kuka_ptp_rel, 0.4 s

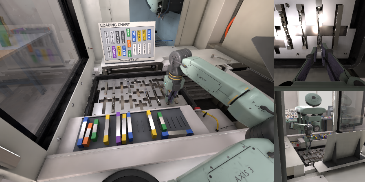R joints 83 101 -81 102 -77 96 21, 650 -252 98, 0 0 -100, -1 -100 0, 13. Torso joints 617. Base. Head -8 41. Camera 239 -11 543, 75 -10 -66, -14 -99 0

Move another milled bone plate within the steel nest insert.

PTP_REL {A1 0.16, A2 -0.64, A3 -0.86, A4 0.52, A5 -0.76, A6 -0.76, A7 0.40}
GRIP(0.0)
